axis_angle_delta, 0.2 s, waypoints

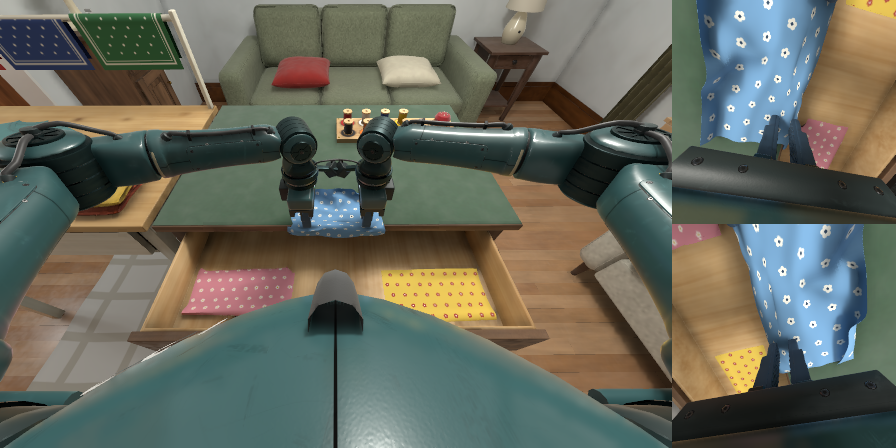R 467 -72 794, -1 0 -100, 100 0 -1, 14. L 466 68 795, 0 0 -100, -100 0 0, 15. Base. Head 0 52. Camera 104 0 1238, 62 0 -79, 0 -100 0

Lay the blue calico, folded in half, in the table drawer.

right position: 1.2 0.0 0.9; rotation: 0.29 0.74 -0.61 0.1
left position: 1.2 0.0 0.8; rotation: -0.31 0.81 0.50 0.1
base: 0.0 0.0 0.0
